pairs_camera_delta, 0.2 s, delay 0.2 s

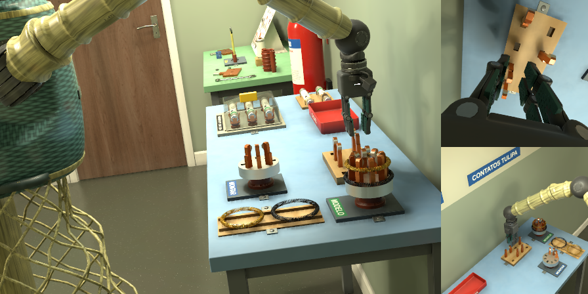R 354 -54 1633, 13 94 32, -99 13 1, 28. Base. Camera 1493, -13 -94 -31

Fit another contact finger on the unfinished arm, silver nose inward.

position x=+2 y=+0 z=+1 rotation rx=+0.0 ry=+0.2 rz=-0.5 | base forward=+0 left=+0 turn_left=+0.0
